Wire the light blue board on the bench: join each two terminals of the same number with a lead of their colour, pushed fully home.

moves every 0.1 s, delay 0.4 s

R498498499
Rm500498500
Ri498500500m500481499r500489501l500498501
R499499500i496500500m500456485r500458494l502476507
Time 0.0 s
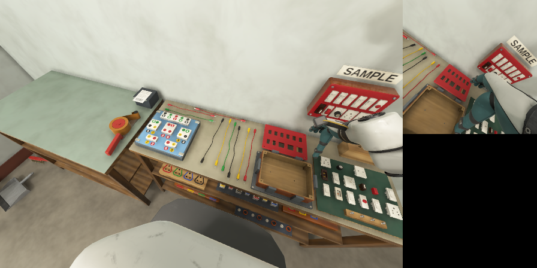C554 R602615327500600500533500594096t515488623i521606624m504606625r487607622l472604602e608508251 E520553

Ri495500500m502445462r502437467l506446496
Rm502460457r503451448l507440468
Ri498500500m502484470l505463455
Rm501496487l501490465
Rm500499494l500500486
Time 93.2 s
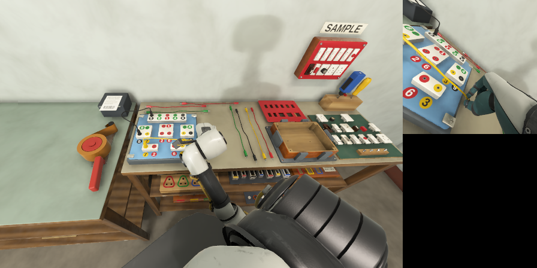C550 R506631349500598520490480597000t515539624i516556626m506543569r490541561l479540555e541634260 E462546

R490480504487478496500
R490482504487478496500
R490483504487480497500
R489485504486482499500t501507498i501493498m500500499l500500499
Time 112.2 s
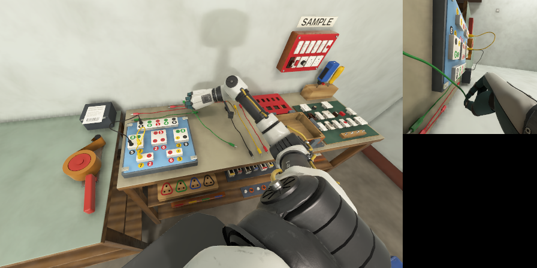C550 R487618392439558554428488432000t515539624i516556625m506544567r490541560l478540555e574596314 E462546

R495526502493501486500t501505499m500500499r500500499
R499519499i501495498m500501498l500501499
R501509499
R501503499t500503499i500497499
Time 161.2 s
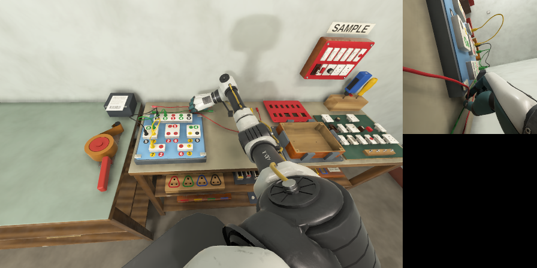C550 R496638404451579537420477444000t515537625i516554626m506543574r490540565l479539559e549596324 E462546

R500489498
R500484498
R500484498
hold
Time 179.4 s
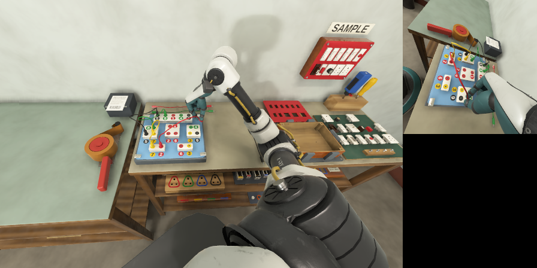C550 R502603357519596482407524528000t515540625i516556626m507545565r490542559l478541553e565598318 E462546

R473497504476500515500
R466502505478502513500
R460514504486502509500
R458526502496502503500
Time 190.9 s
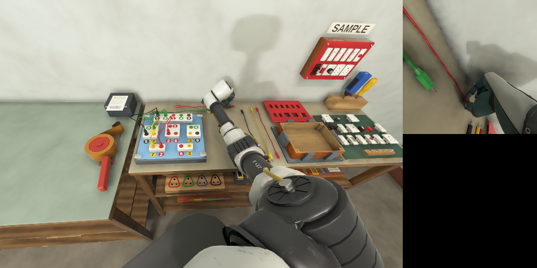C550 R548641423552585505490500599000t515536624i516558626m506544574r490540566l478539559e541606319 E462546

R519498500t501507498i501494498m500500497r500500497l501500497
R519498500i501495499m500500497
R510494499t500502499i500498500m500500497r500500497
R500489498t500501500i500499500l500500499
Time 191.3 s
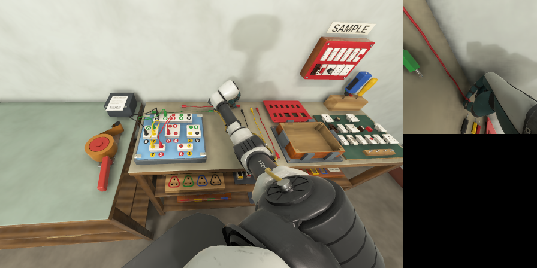C550 R556641424552585505490500599000t515536624i516558625m506544574r490540566l478539559e546605318 E462546

R495481498t500499500i500500499m500500501r500500501
R495477498t500494501i500504500m500500502r500500502l500500502
R497482498t500494501i499505501m500500502l500500502
Rt500495501i499505502m500500502r500500502
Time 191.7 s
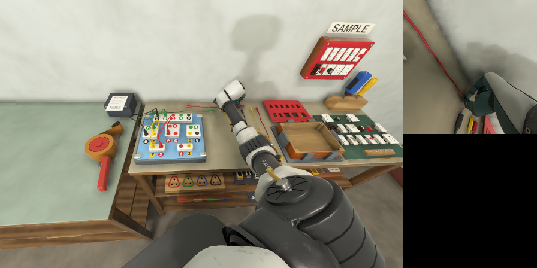C550 R561640424552585505490500599000t515540623i516555624m506544570r490540562l479539556e551604318 E462546

Rl500500502
Rt500498500m500500502r500500502
R501497499501500499500
R504495498504497496500
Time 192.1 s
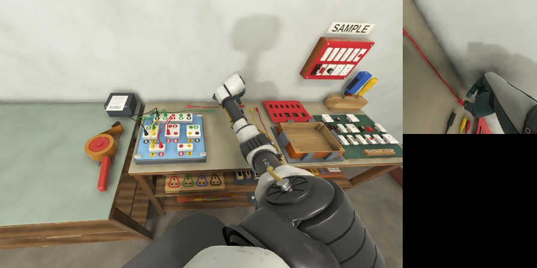C550 R560633424552585505490500599001t515535624i516559625m507544572r490540564l479539558e551603319 E462546

R507494498505494493500
R509498499502498494500
R509501500498504498500
R505502500497505500500
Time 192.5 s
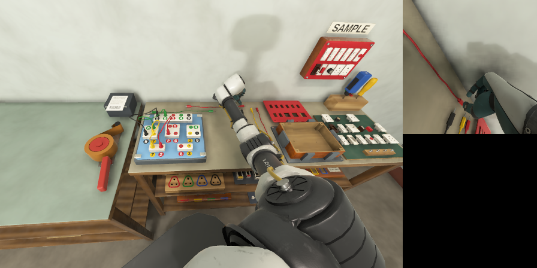C550 R560633424553584506489499599004t515533624i516561626m507544574r490540566l478539559e552603319 E462546

hold
R500498498
hold
hold
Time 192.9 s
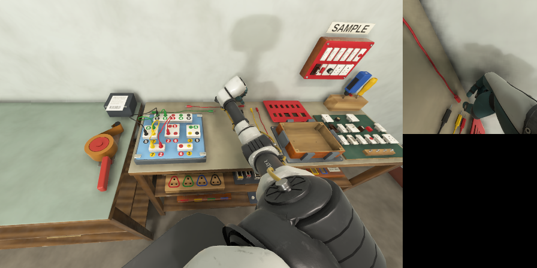C550 R564633424558581508489499599005t515533624i516561626m507544574r490540566l478539559e553604318 E462546

hold
hold
R497502499502499492500
R493506498503499485500
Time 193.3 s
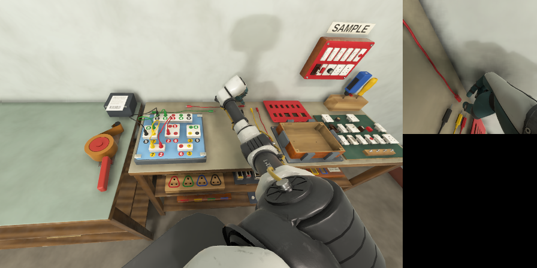C550 R564633424558581506490500599005t515533624i516561626m507544574r490540566l478539559e552603319 E462546

R491510497504499482500
R491508498505499482500
R492509498504499482500
R493509498504499483500i500499500
R496509498502499489500t500504499i501495498m500500499r500501499l501500499
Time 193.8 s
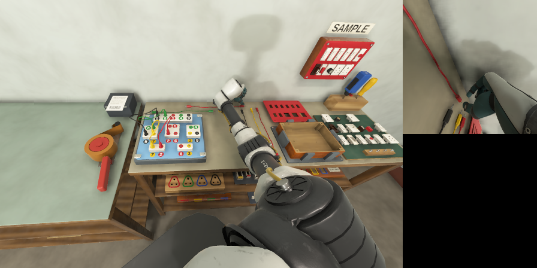C550 R563635424566574508489499599005t515533624i516561626m507544574r490540566l478539559e549605318 E462546

R498509498501499496500t500504500i501497500m499500500r500501500l501500500
R500505499t500502499i500497499m500500499r500500499
R501504499t500502499i500497499m500500497r500500497l500500498
R503500499t500499500i499500500m500499500r499500500l500499500
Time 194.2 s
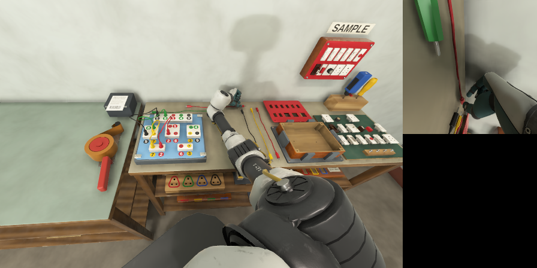C550 R561638424583555513487496599005t515533624i516561626m507544574r490540566l478539559e541609316 E462546

R506499499t501502500i500499500m500500499r500500499l500500499
Ri500499500m500500498r500501498l500500499
Rt501502500m500500497r500500497l500500498
Rt501502500i500498500m500500497r500500497l500500498
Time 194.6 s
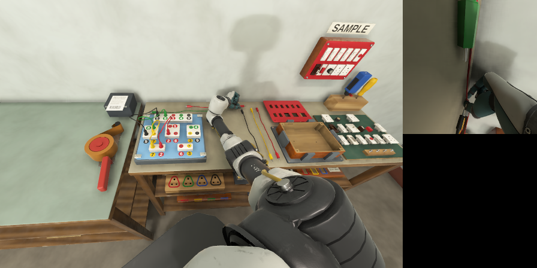C550 R561642424585551514486495599000t514536623i516556624m506544573r490540565l479539559e539609316 E462546

Ri500498499m500500497r500501498l501501498
Rt501503499i500497499m500500497r500501498l501501498
Rl500501498
R501499498500500502500
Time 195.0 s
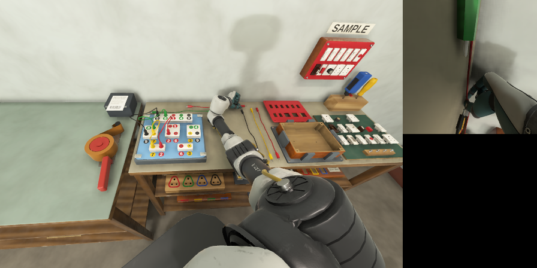C550 R562642425585551515486495599000t514537623i516556625m506544571r490540562l479539557e540609316 E462546

R502496498499500506500
R503492498498500512500
R502487499498500514500t501502500
R500482499498500512500i500498500
R499484498499500507500l501500501
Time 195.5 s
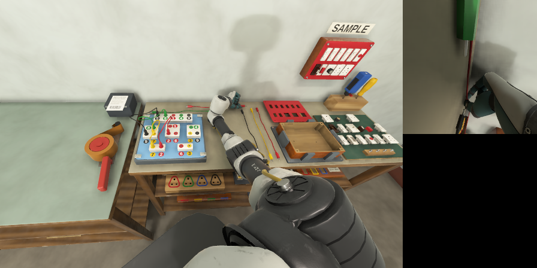C550 R562642425584552515486495599000t515537623i516555625m506544567r490541560l479540554e541609316 E462546

R500490498500500503500m500500501
Ri500497499
R500497499
hold
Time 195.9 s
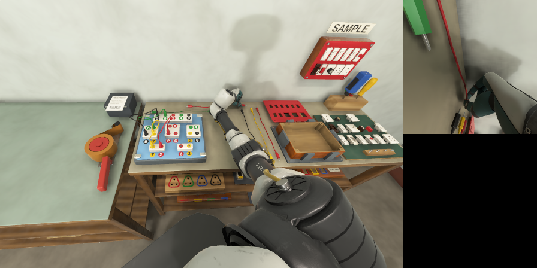C550 R562638424574566513487496599000t515537624i516555625m506544567r490541560l478540554e545608316 E462546

hold
R496488497500500498500
R492478497500499496500
R488468496500497491500
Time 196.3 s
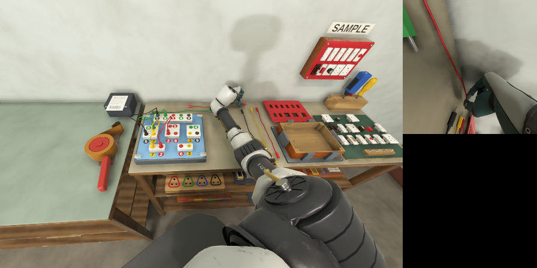C550 R562637424572568513487495599000t515537624i516555625m506544568r490541560l479540555e547608316 E462546

R485462496499495486500
R482455496498493480500
R480451497497492475500
R479451497497493473500
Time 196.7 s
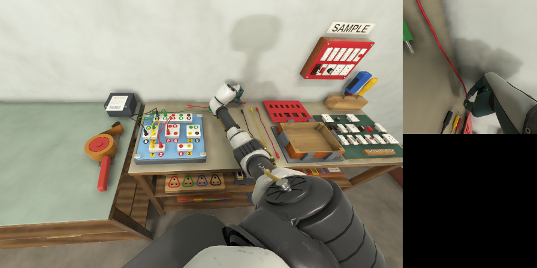C550 R561632424574566513486496599000t515537624i516555625m506544568r490541560l479540555e546607316 E462546

R480452497496493473500
R482453497495494473500
R482453497494494473500
R482452497494495473500
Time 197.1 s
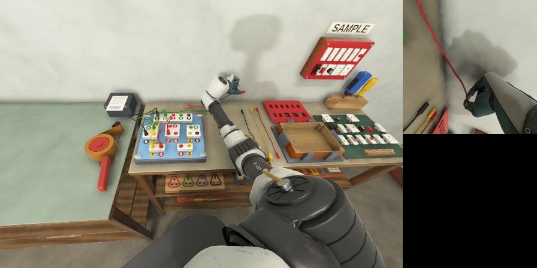C550 R554615423587545520477503597000t515537624i516555625m506544568r490541560l479540555e541608317 E462546

R482450496494496473500
R482446495493497473500
R484445492492498475500
R493446481492500479500
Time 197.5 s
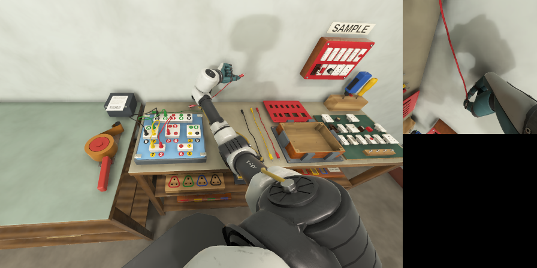C550 R547594423596510526472520594000t515537624i516555625m506544568r490541560l479540555e533606319 E462546

R503451468493502483500
R518466456493504487500
R529482449493505491500
R535491445493506494500
